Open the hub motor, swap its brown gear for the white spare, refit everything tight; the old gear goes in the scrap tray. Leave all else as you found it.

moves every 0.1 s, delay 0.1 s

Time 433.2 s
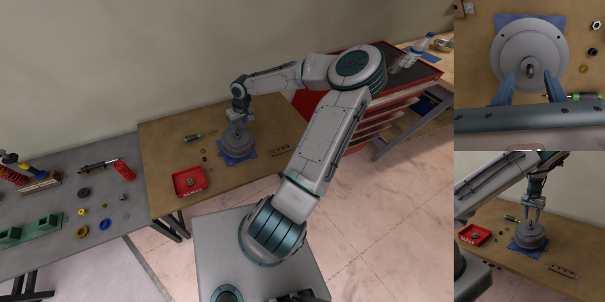C556 R514655386500600500412500453044e571554335 E488555

R546507495500522500500e518494480
R553517494500524500500e521499482
R553523494500525500500e520502485
R550529494500526500500e517505490
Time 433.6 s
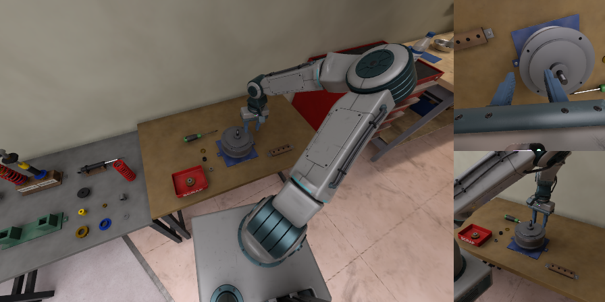C556 R531656384500600500402500480044e577551327 E488555

R548533494500526499500e515509494
R545537494499525499500
R541540494499525500500
R533542496500524500500
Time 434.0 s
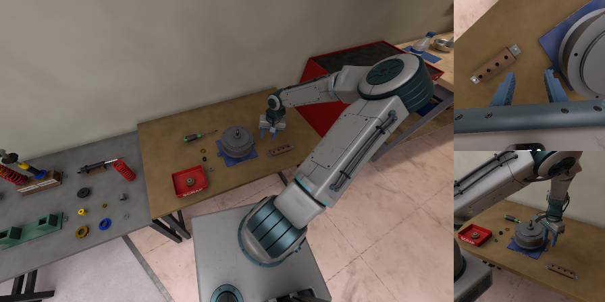C556 R551670382500600500401500517044e584555324 E488555

R526542497500522500500e508520512
R516538498500518499500e505520514
R508532498500514499500
R503523499501508500500
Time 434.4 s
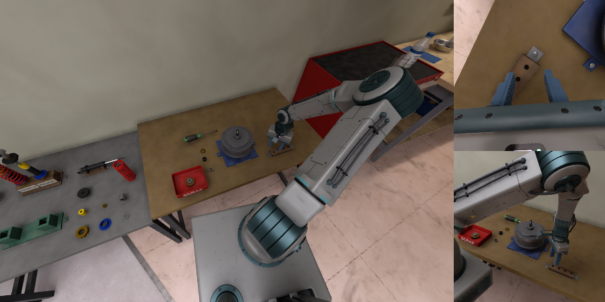C556 R562687381500600499412500547044e588563328 E488555

R500514500500503500500
R500507500
hold
hold
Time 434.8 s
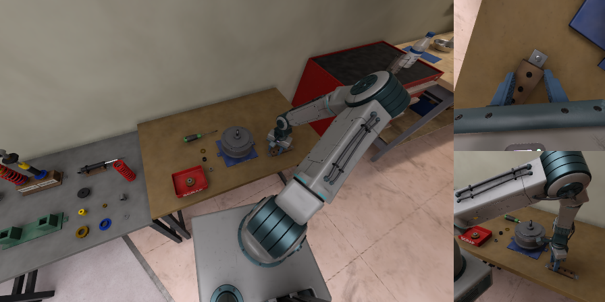C556 R563694381500600499416500554044e587567332 E488555

hold
R500499500500500500460
R500499500500500500460
R500500500500500500464
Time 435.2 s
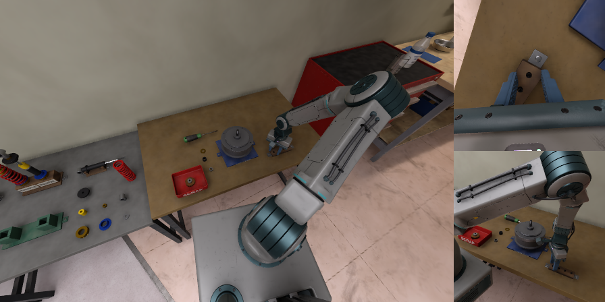C556 R563694381500600500416500554020e587567332 E488555

hold
R500499500
R500492500
R499482500
R495469503501498500500e498482487
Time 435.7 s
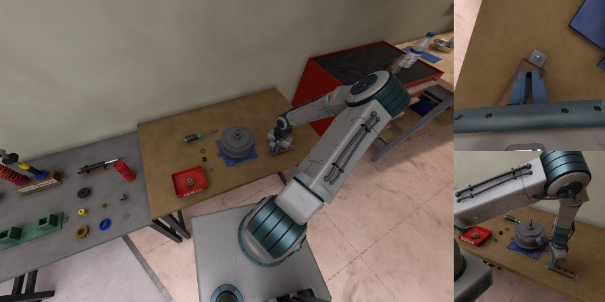C556 R563693381500600500416500553008e587566331 E488555

R489460507500497500500e496479486
R479457513500496500500e490480492
R469459518500496500500e484483500
R461466522500495500500e481489508
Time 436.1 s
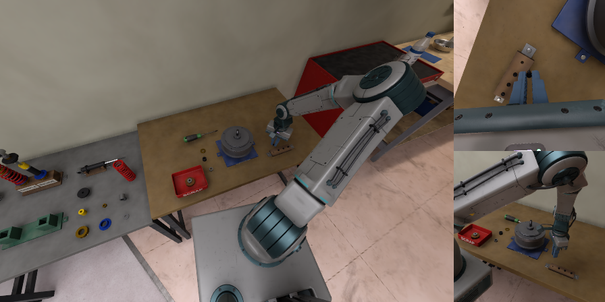C556 R558678384500600500414500550008e585558327 E488555

R458472524500495500500e479495514
R456479526500496500500e477500519
R454484527500496500500e476505522
R455489526500496500500
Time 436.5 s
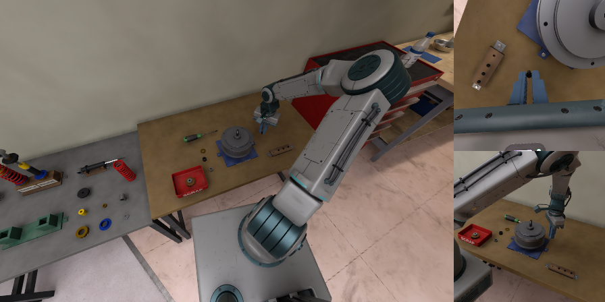C556 R541666393500600500410500545008e576555332 E488555

R459494523500496500500
R467500519500497500500
R474506515500498500500
R485509509500498501500
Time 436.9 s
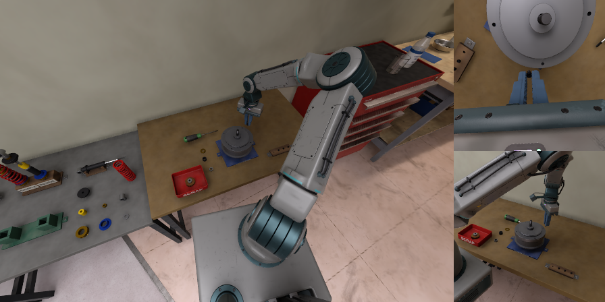C556 R524662402501600500408501540008e566559341 E488555

R493509504
R498506501
hold
hold
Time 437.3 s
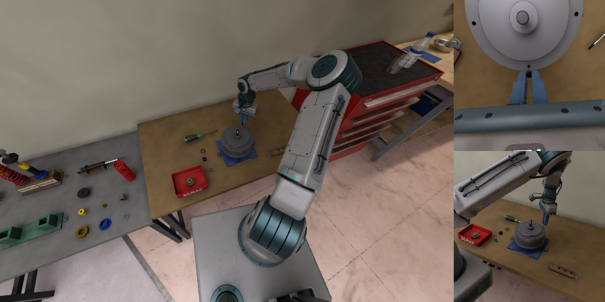C556 R520666405500600500408500538008e564562344 E488555

hold
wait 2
R500503498
R500505496
R500506496
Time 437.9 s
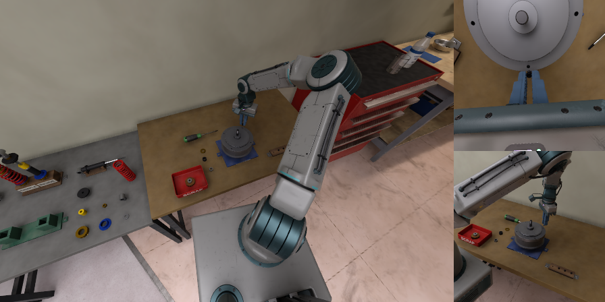C556 R520666405500600500408500538008e564562344 E488555

R500505498
R500504500
R500504501
R500503500
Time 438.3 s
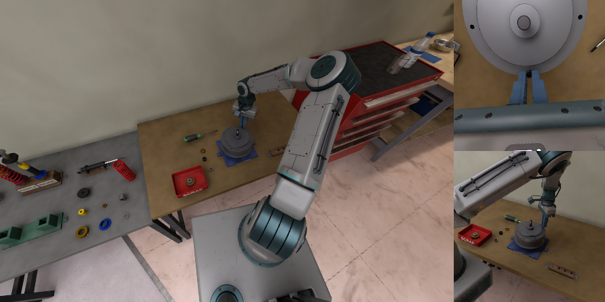C556 R520669404500600500408500538008e564562345 E488555

R500502500
R500501500e502503501
Re502503501
hold
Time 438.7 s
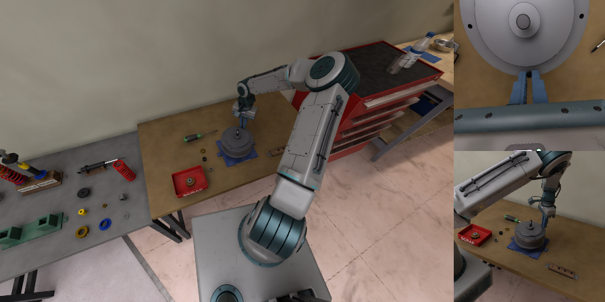C556 R520670404500600500407500538008e564563345 E488555

hold
R500501500
R500503500
R500503500
R499503500
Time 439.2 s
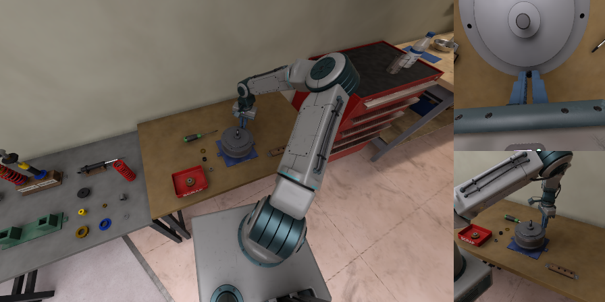C556 R520670404500600500408500538008e564564345 E488555

hold
hold
hold
R500500499500500499514
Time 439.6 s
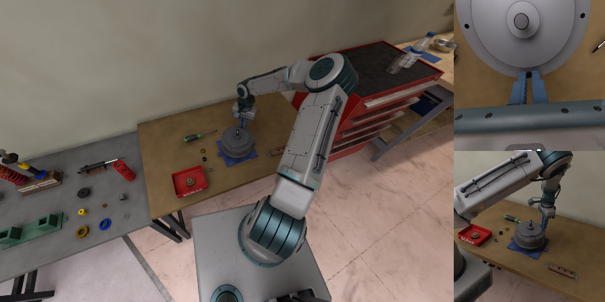C556 R519671404500600500408500538008e564564346 E488555

hold
hold
hold
R501496500
R501489500
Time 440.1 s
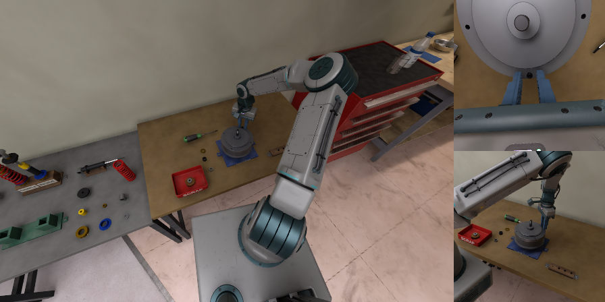C556 R520671404500600500408500538022e563564346 E488555

R507484497500501500500
R518484492500502500500
R531489486500503500500e521488480
R541497482500504501500
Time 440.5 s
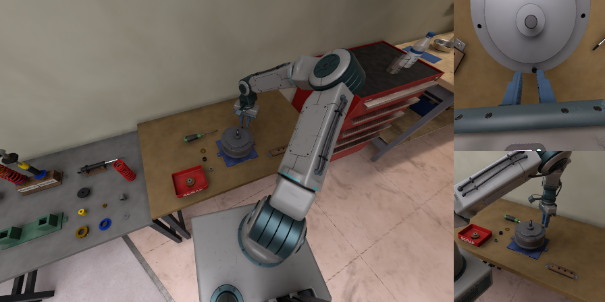C556 R523666402501600500408501539022e565560342 E488555

R546506480500504501500
R547512479500504500500
R545516479500504500500
R544520479500504500500e524504484
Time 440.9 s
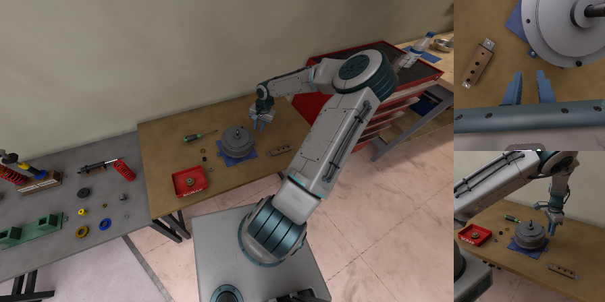C556 R541667395500600500410500544022e576557333 E488555

R543524480500504500500e524508487
R542527481500504500500e521511490
R536530484500504499500e518513494
R529532486500503499500
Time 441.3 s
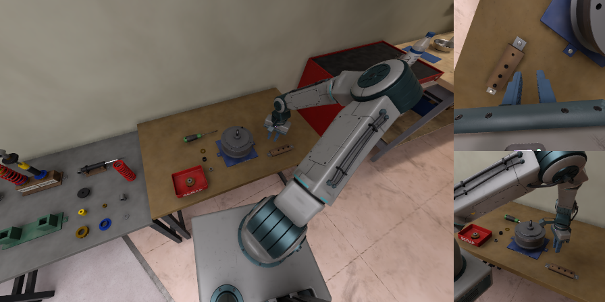C556 R559677387500600500413500549022e585559327 E488555

R520530491500503500500
R512527494
R505521497
R501515499
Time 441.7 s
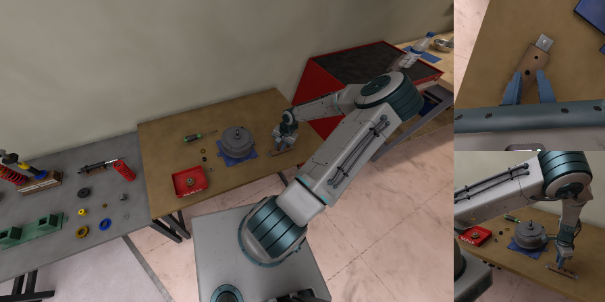C556 R568689382500600500415500553022e590566328 E488555

R500509500
R500504500500501500500
hold
hold
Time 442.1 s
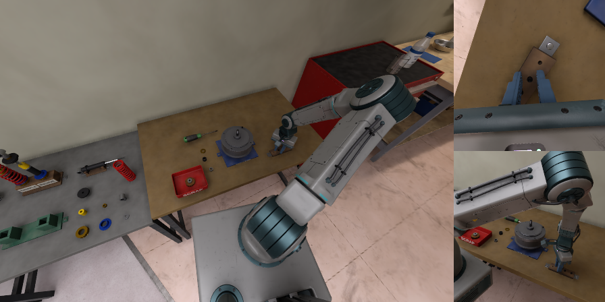C556 R569694382500600500415500553022e590568330 E488555

hold
R500500500500500500478
hold
hold
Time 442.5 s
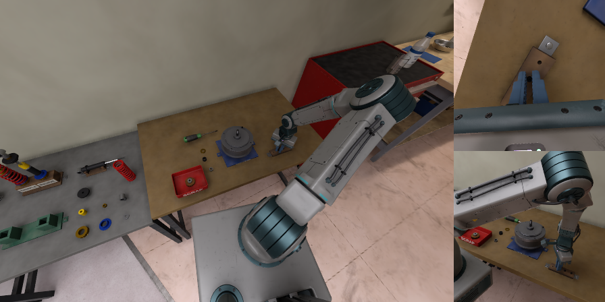C556 R569694382500600500416500554008e590568330 E488555

hold
R500498500
R500491501
R498481500500499500500
R491468499500498500500e496480487
R482459497500497500500e492473485
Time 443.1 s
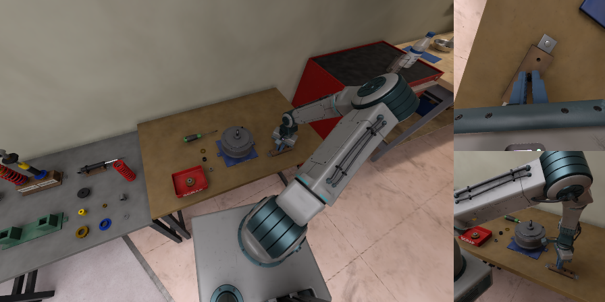C556 R568690382500600500415500553008e590566328 E488555

R470457494500497500500e485470487
R461461492500497500500e480470491
R453467491499496500500e476474496
R450472490499496500500e475478499
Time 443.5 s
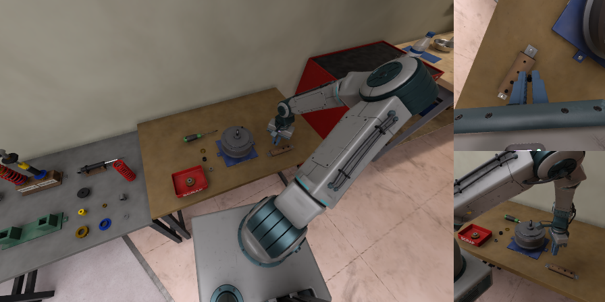C556 R557673380500600501413500550008e584553323 E488555

R447478490500496500500e474481502
R446481490500497500500e474484504
R444485489500496501500
R444489489499496501500
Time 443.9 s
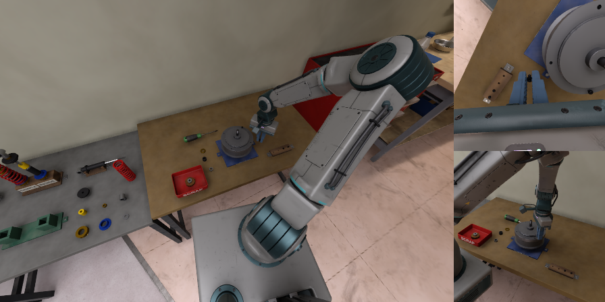C556 R536663376501600500411500545008e573545323 E488555

R447494489499496500500e473495513
R451499491500497500500e475499515
R460506492500498500500
R470512494500498501500
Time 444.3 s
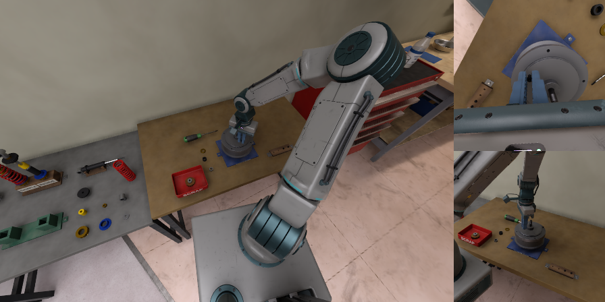C556 R514660371501600500408501540008e561542328 E488555

R483514497
R494512499500499500500
R499507499
hold
